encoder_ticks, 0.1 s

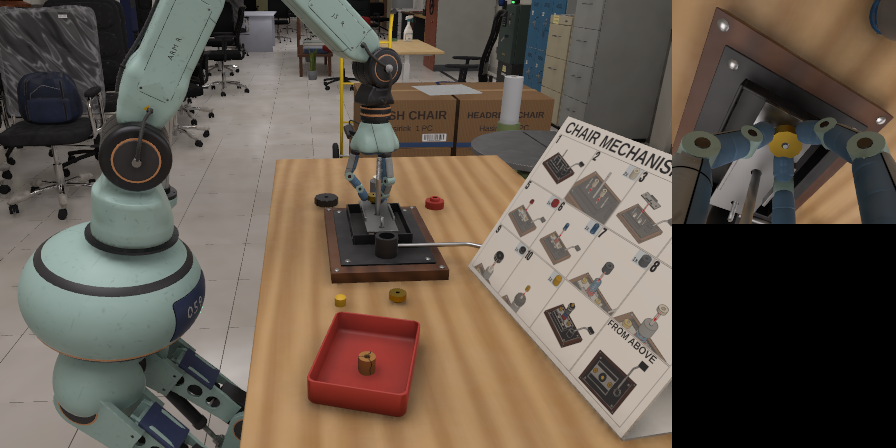R joints -27 12 112 -10 48 22, 368 180 911, 0 -5 -100, 98 21 -1, 21, tips 0 -17 146, 17 10 146, -16 9 146. Torso joints 194. Base. Camera 454 -907 1304, -14 91 -39, 99 15 0
1739,2185,3325,1933,2593,2295,21,0,-17,146,17,10,146,-16,9,146,194,0,0,2048

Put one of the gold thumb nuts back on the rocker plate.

1726,2192,3321,1907,2601,2633,6,0,-6,140,1,1,138,0,1,138,194,0,0,2048
